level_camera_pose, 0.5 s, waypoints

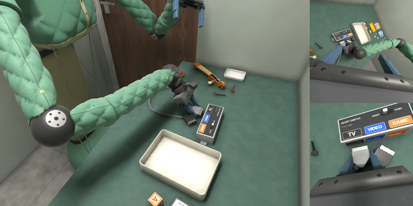R 140 702 694, 53 81 -26, -43 0 -90, 46. L 111 342 842, -8 63 -77, -86 -44 -27, 110. Camera 725, -5 68 73, 100 7 0
R535675423553581474457500410046 L528586461492563423414456473110

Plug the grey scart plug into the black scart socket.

R536673426554580474458499409036
